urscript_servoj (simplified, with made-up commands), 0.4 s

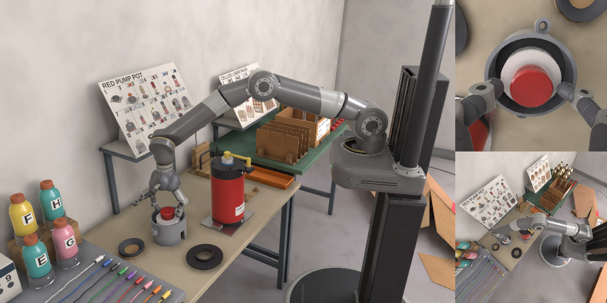R joints -10 65 9 60 -28 63 15, 755 177 124, 2 -1 -100, 98 -20 3, 69, tips 0 -48 176, 30 125 157, 0 45 179, -30 122 159. Torso joints 781. Base. Camera 287 1308 930, 18 -89 -42, -98 -20 -1
servoj([-0.1754, 1.1384, 0.1540, 1.0536, -0.4845, 1.0999, 0.2540])
rq_move(139)
set_thumb([0.000, -0.048, 0.176])
set_index([0.030, 0.125, 0.157])
set_middle([0.000, 0.045, 0.179])
set_ring([-0.030, 0.122, 0.159])
set_torso([0.781])
set_base([0.000, 0.000, 0.0000])

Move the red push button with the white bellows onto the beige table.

rq_move(178)
set_thumb([0.000, -0.038, 0.175])
set_middle([0.000, 0.034, 0.178])
set_ring([-0.030, 0.124, 0.157])
set_base([0.000, 0.000, 0.0001])
